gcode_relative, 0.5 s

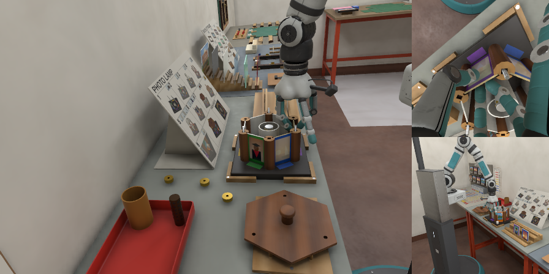R 296 -303 113, 0 0 -100, 94 -33 0, 16, tips 0 -16 147, 110 -36 132, 10 13 147, -9 13 146, -112 -37 129. Base. Camera 608 387 502, -8 -87 -48, -98 15 -12

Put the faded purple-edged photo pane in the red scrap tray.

G91 G1 X-0.1 Y0.4 Z-4.7 A0.0 B0.0 C0.0 S0.0
M100 (thumb) 0.0 7.3 0.2
M100 (middle) -4.4 -6.2 0.9
M100 (ring) 3.7 -5.3 0.5
